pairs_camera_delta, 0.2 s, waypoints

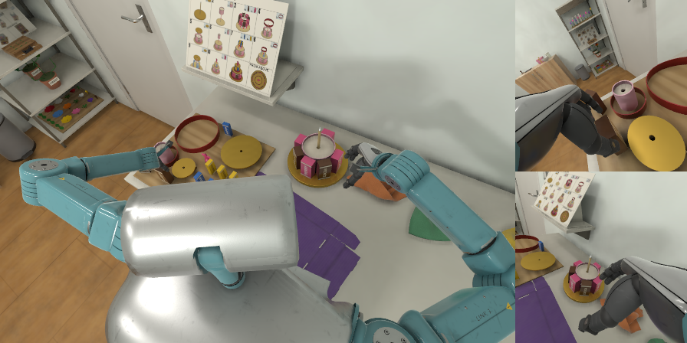R 251 -5 811, -30 44 84, 24 -82 52, 81, tips 15 -2 124, 21 95 126, 4 95 125. L -383 -23 1140, 24 34 91, 85 37 -37, 40, tips 15 -9 124, 15 -85 125, 6 -43 74. Base. Camera 990, -12 -55 -83

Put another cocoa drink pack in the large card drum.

R: position x=+0 y=+0 z=+0 grip=+1 thumb thumb_x=+0 thumb_y=+0 thumb_z=+0 middle middle_x=+0 middle_y=+0 middle_z=+0 | L: position x=+1 y=+5 z=+7 rotation rx=+0.1 ry=+0.0 rz=+0.0 grip=+1 thumb thumb_x=+0 thumb_y=+1 thumb_z=+0 index index_x=+0 index_y=+0 index_z=+0 middle middle_x=+0 middle_y=+0 middle_z=-1 | base forward=+0 left=+0 turn_left=+0.0
